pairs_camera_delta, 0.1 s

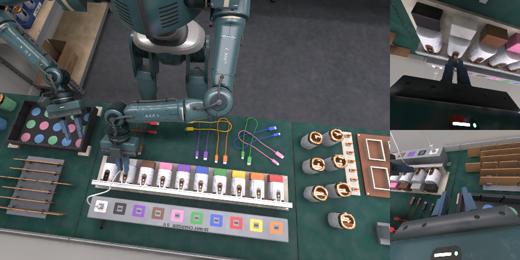R -434 20 761, 16 96 21, -98 18 -5, 34. L -248 133 730, -7 87 49, 99 10 -3, 11. Base. Camera 825, -1 -34 -94

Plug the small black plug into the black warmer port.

L: position x=+0 y=+2 z=+6 grip=-11 | base forward=+0 left=+0 turn_left=+0.0
